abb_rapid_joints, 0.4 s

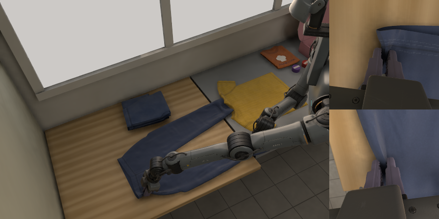R joints 9 -2 -59 105 -20 -93 38, 314 150 18, 28 21 -94, 67 -74 3, 11. L joints 64 16 3 11 3 -55 18, 740 481 18, 32 18 -93, 58 -82 4, 11. Torso joints 403. Base. Camera 327 1101 1355, 27 -63 -73, -95 -30 -9
T_ROB_R: MoveAbsJ [9.3,-2.0,-59.1,105.1,-20.1,-92.9,37.6], vmax, fine, tool0;
T_ROB_R: g_MoveTo 10.8;
T_ROB_L: MoveAbsJ [64.1,15.7,3.2,10.6,2.7,-54.5,18.5], vmax, fine, tool0;
T_ROB_L: g_MoveTo 11.0;
Set_torso [403.0];
Set_base [0.0,0.0,0.0];

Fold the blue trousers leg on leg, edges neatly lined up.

T_ROB_R: MoveAbsJ [9.1,-1.7,-58.8,105.1,-20.2,-93.0,37.3], vmax, fine, tool0;
T_ROB_R: g_MoveTo 6.8;
T_ROB_L: MoveAbsJ [59.7,14.7,4.9,18.2,5.3,-57.2,16.1], vmax, fine, tool0;
T_ROB_L: g_MoveTo 6.9;
